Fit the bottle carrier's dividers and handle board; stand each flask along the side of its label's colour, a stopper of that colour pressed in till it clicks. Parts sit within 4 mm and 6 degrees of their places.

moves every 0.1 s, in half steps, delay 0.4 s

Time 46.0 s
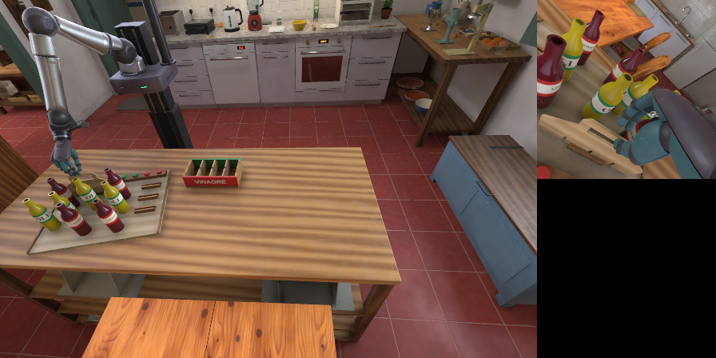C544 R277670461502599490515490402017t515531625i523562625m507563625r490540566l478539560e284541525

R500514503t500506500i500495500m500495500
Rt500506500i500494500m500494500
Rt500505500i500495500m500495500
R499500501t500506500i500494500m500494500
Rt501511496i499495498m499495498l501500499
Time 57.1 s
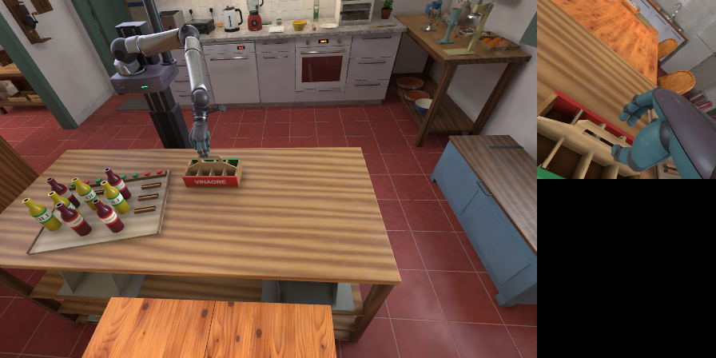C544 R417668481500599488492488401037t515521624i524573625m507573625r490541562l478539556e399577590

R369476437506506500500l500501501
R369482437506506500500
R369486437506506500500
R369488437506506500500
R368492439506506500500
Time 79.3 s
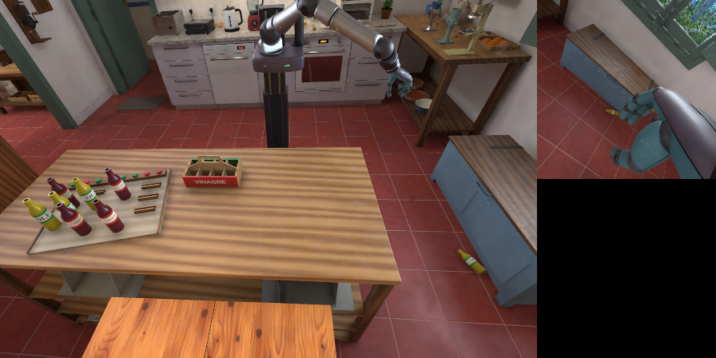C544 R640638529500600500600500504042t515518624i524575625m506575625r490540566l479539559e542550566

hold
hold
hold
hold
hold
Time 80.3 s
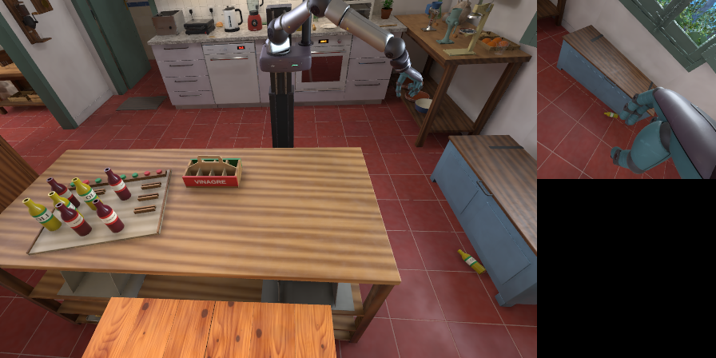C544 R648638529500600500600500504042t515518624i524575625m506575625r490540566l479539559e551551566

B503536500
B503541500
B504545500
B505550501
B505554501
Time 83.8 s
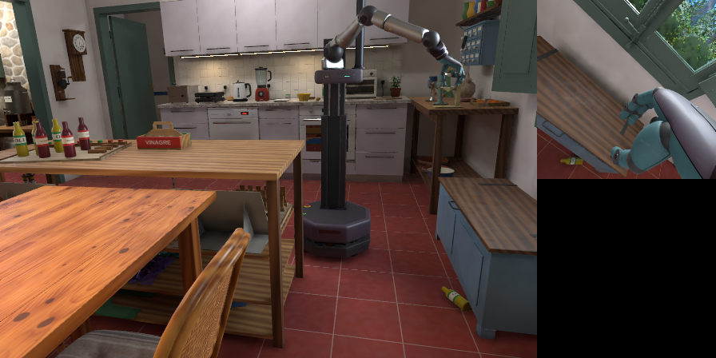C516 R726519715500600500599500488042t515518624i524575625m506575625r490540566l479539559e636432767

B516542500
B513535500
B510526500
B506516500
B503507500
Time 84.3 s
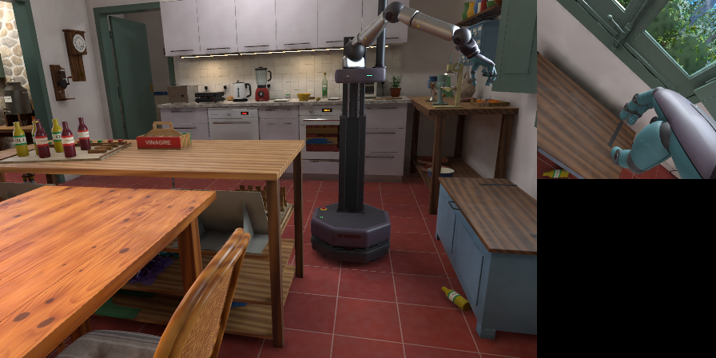C516 R752519697500600500599500488042t515518624i524575625m506575625r490540566l479539559e662431749

hold
hold
hold
hold
R491514506496498499500
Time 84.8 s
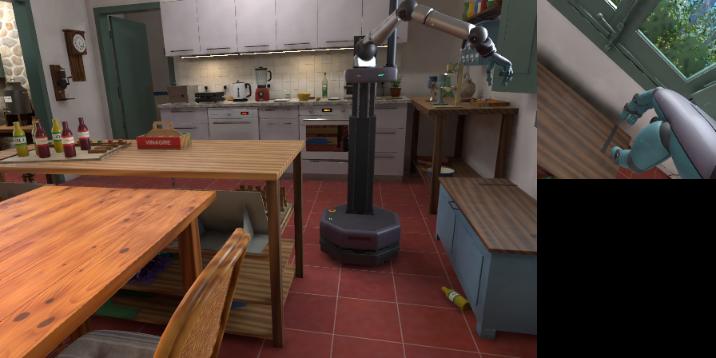C516 R763519690500600500599500488042t515518624i524575625m506575625r490540566l479539559e672431742

R478528512491496499500
R463550519487492498500
R453566524481490499500
R443584527477486499500
R437596532474484499500
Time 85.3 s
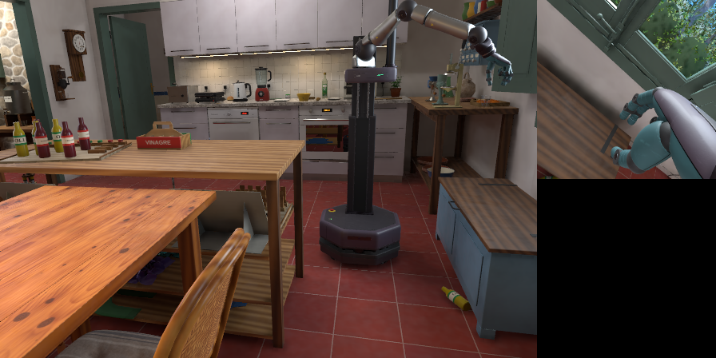C516 R763520690500600500599500488042t515518624i524575625m506575625r490540566l479539559e673431742

R433606535472484498500
R431608535472484498500
R431608535472482498500
R431608535472482498500
R431608535472482498500
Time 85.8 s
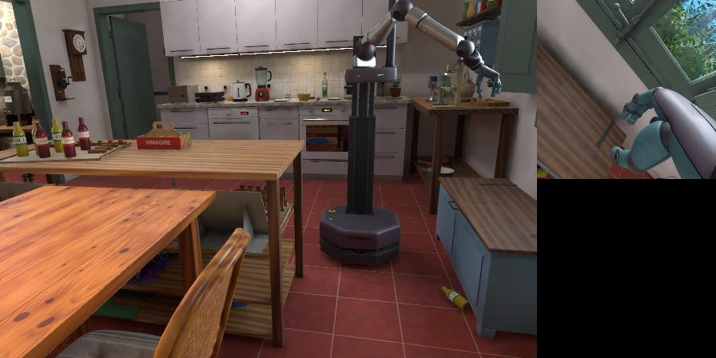C516 R754534693501599486600498496042t515518624i524575625m506575625r490540566l479539559e665432738

R431608535472484498500
R431608535472484498500
R431606535472484498500
R436600534472484498500
R442588529475486498500
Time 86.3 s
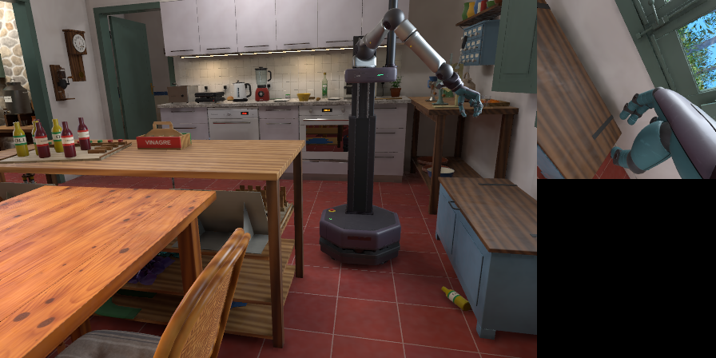C516 R739557699505594467600498509042t515518624i524575625m506575625r490540566l479539559e652444730

R453572524481488499500e450584495
R464554517486492500500e457566500
R478532512e475542498
R490516508496498499500e489520498
R495504504e500506500
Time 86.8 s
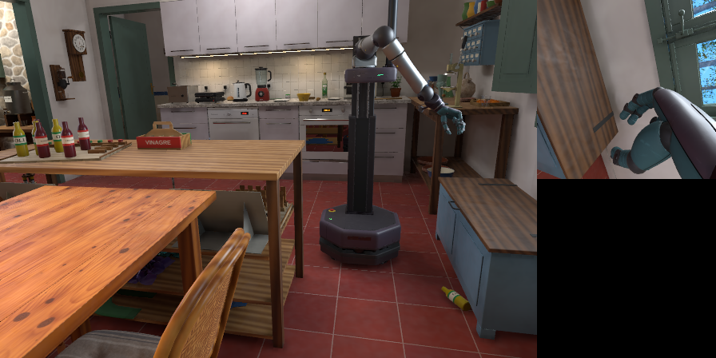C516 R726579705511586450598499520042t515518624i524575625m506575625r490540566l479539559e639464726

hold
hold
hold
R499500502
R499504502
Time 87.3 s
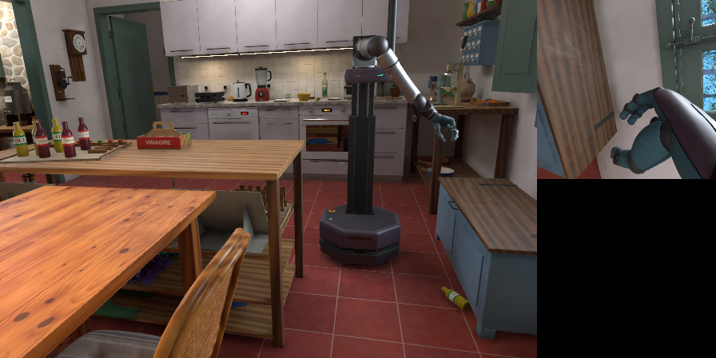C516 R722586707513582445597500524042t515518624i524575625m506575625r490540566l479539559e634472726

R499512502e500514500
R499520502e500522500
R499528502e500532500
R499534502e500538500
R499542502e500546500
R498550503e498554499
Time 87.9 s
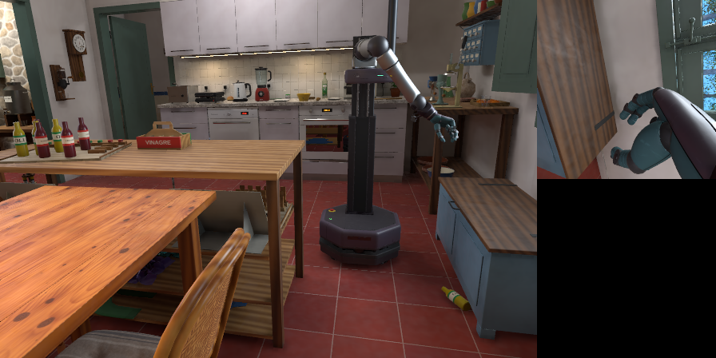C516 R722587707513582445597500524042t515518624i524575625m506575625r490540566l479539559e634473726

R498560503e500562500
R499566502e500570500
R499570502e500572500
R499566502e500568500
R499562502e500564500
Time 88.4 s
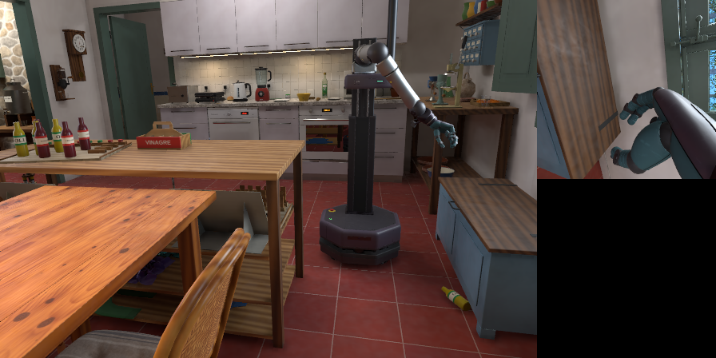C516 R722595707513583445597500524042t515518624i524575625m506575625r490540566l479539559e634481726

R499556502e500560500
R499558502e500562500
R499556502e500560500
R499558502e500560500
R499556502e500560500
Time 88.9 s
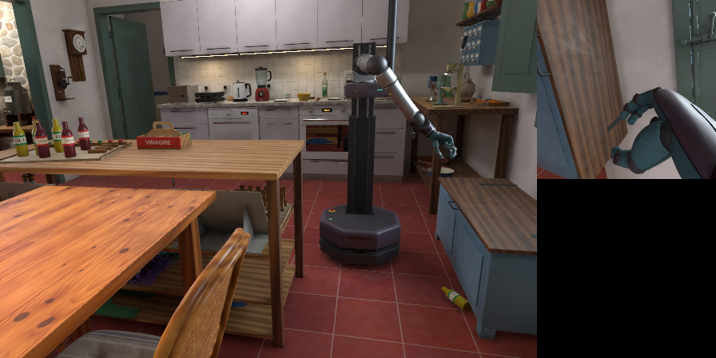C516 R721610707513583445597500524042t515518624i524575625m506575625r490540566l479539559e634495726

R499558502e500560500
R499558502e500560500
R499554502e500558500
R499556502e500558500
R499552502e500556500
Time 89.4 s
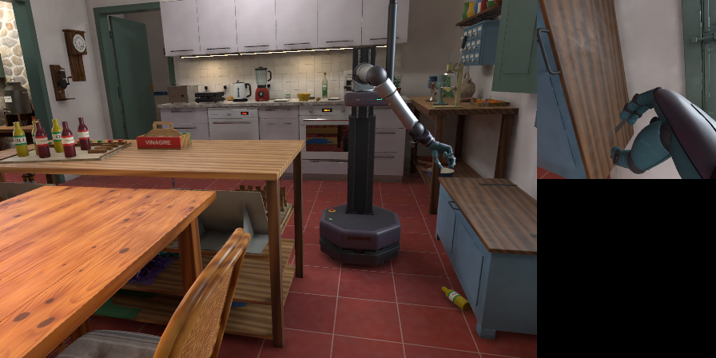C516 R721622707513583445597500524042t515518624i524575625m506575625r490540566l479539559e634508726

R499556502e500558500
R499554502e500556500
R499556502e500558500
R499556502e500558500
R501554503e500558500
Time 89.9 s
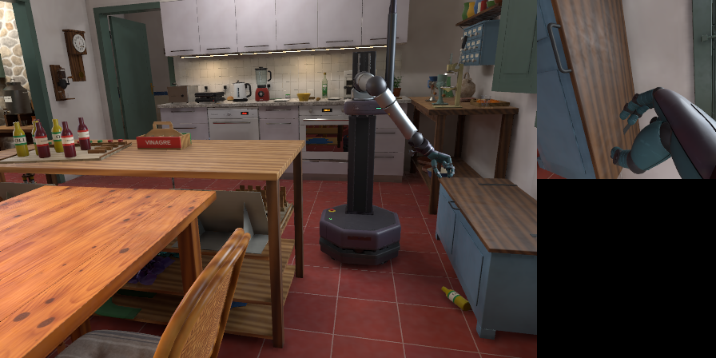C516 R721634707513583445597500524042t515518624i524575625m506575625r490540566l479539559e634520726

R501552503e500554500
R499552502e500554500
R499554502e500556500
R499554502e500556500
R499550502e500554500
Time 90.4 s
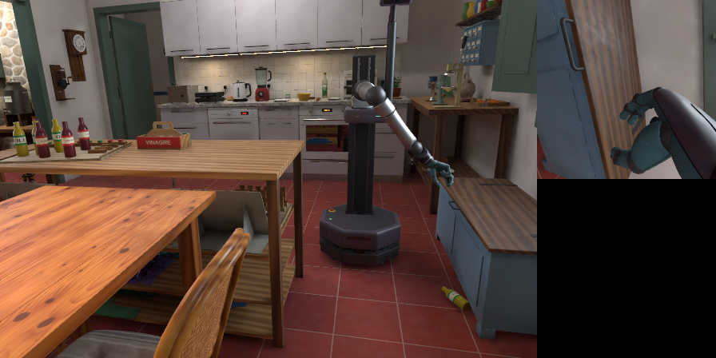C516 R721646707513583445597500524042t515518624i524575625m506575625r490540566l479539559e634532726

R499550502e500552500
R499550502e500552500
R499550502e500552500
R499552502e500554500
R500552500e500554500
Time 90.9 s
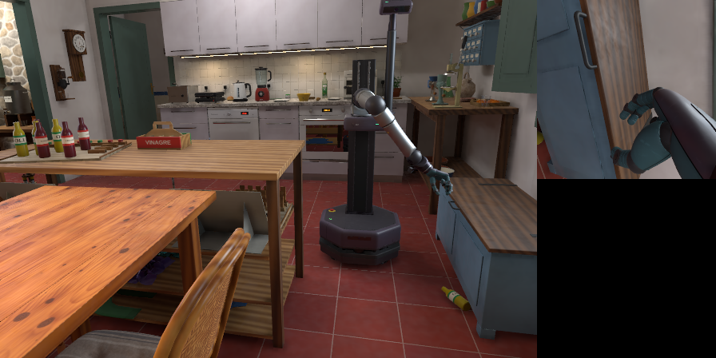C516 R721658707513583445597500524042t515518624i524575625m506575625r490540566l479539559e634544726

R500550500e500554500
R500550500e500552500
R499550502e500552500
R499550502e500552500
R499550502e500552500
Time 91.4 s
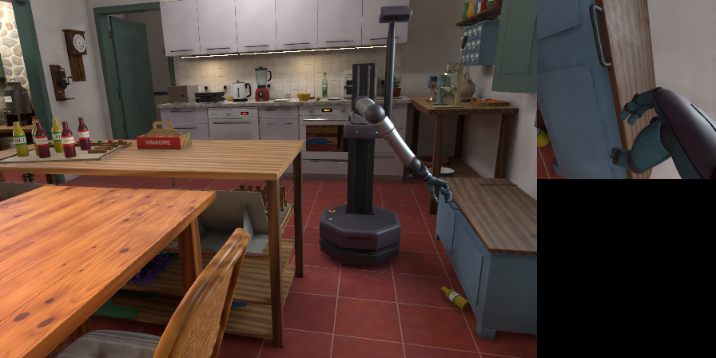C516 R721669707513583445597500524042t515518624i524575625m506575625r490540566l479539559e634555726

R499544502e500548500
R499538502e501540498
R499530502e503532499
R499522502
hold
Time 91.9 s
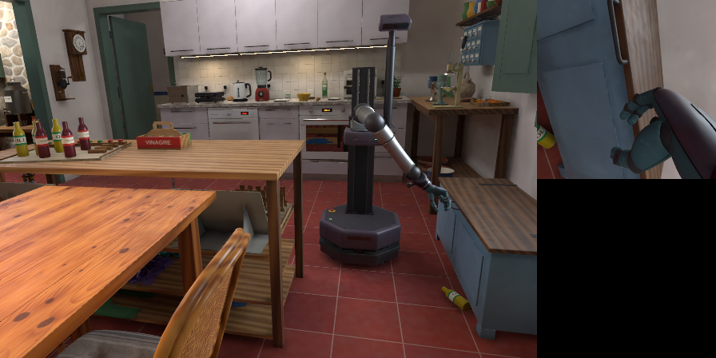C516 R721680707513583445597500524042t515518624i524575625m506575625r490540566l479539559e634566726

hold
hold
hold
R500500500
hold
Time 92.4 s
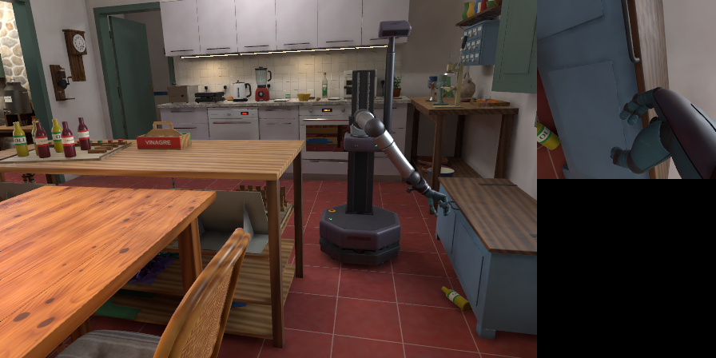C516 R721686707513582445597500524042t515518624i524575625m506575625r490540566l479539559e634571726

hold
R499502502e500506500
R499506502
R499514502e498518499
R500522500e500526500
R499532502e500536500
R499540502e500544500
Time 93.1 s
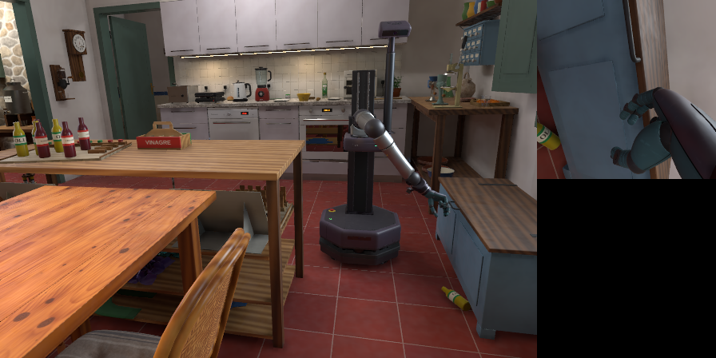C516 R721686707513583445597500524042t515518624i524575625m506575625r490540566l479539559e634572726

R499550502e500554500
R499560502e500562500
R500566500e500568500
R500570500e500574500
R500564500e500568500
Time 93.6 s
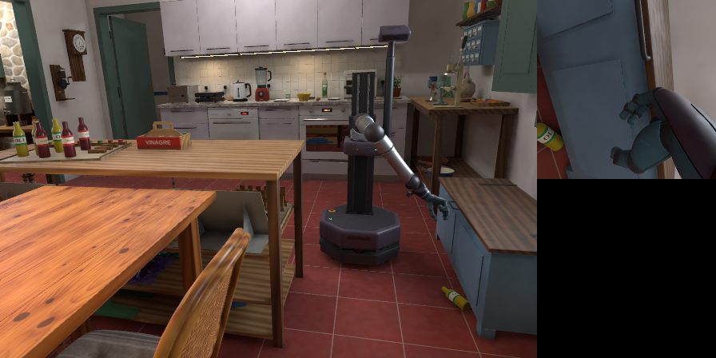C516 R721693707513583445597500524042t515518624i524575625m506575625r490540566l479539559e634577726

R499560502e500564500
R499556502e500558500
R499556502e500558500
R500556500e500558500
R500556500e500558500
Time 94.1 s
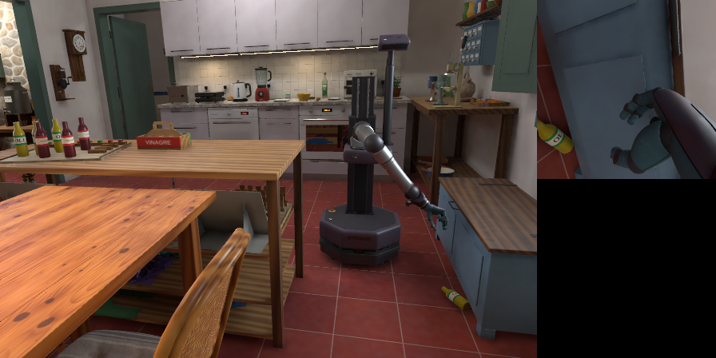C516 R721707707513583445597500524042t515518624i524575625m506575625r490540566l479539559e634591726

R500558500e500560500
R499558502e500560500
R499556502e500558500
R499552502e500554500
R500550500e500552500
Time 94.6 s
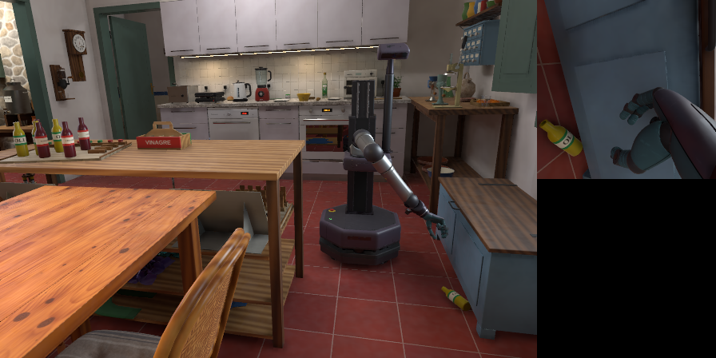C516 R721719707513583445597500524042t515518624i524575625m506575625r490540566l479539559e634604726

R500548500e500550500
R500548500e500550500
R501548503e500550500
R501548503e500550500
R499548502e500550500
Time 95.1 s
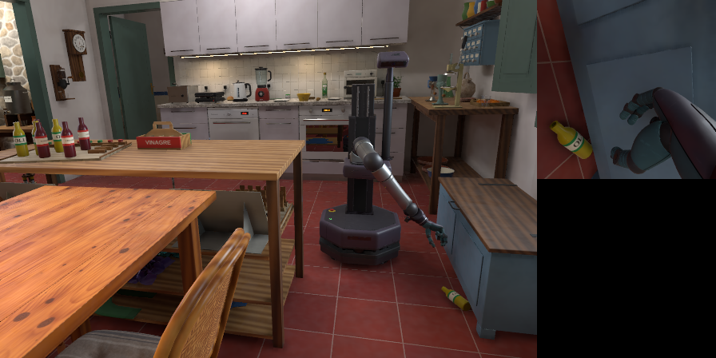C516 R721731707513583445597500524042t515518624i524575625m506575625r490540566l479539559e634616726

R500550500e500552500
R500552500e500554500
R500552500e500556500
R500552500e500554500
R500550500e500552500
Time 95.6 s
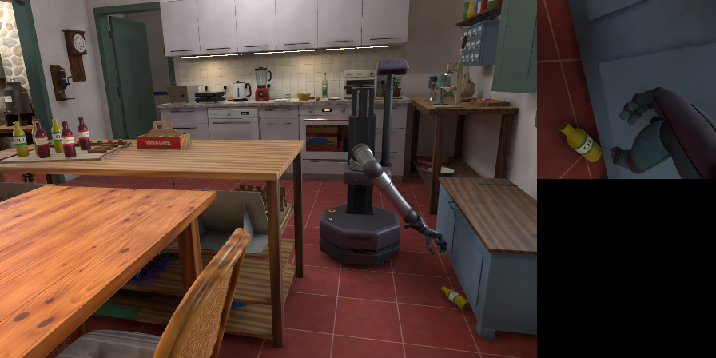C516 R721741707513583445597500524042t515518624i524575625m506575625r490540566l479539559e634626726

R500548500e500550500
R499550502e500552500
R499548502e500550500
R499548502e500550500
R500546500e500548500
